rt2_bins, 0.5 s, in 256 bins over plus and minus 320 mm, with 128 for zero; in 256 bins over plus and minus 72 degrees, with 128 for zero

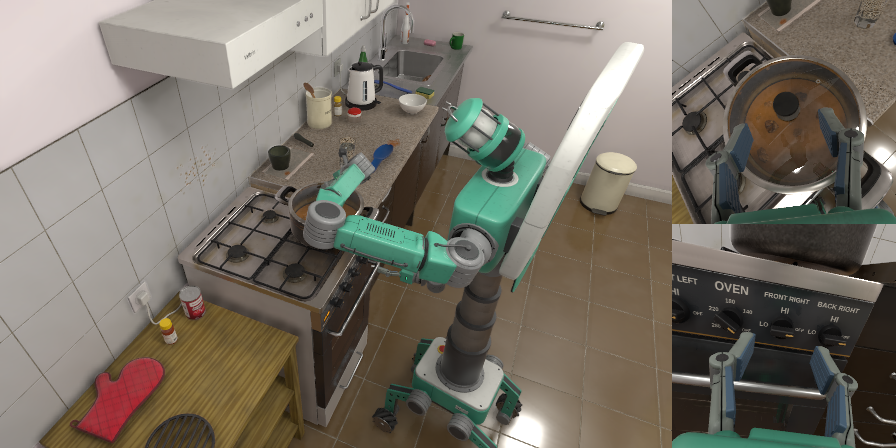R 397 -6 73, 99 17 1, 17 -99 -4, 60. L 590 50 420, 65 -27 -71, -38 -92 0, 69. Base. Camera -219 1188 1417, 44 -62 -65, -82 -57 -1

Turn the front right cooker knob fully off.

1 128 128 128 128 128 128 123 128 128 128 128 128 128 102 128 128 128
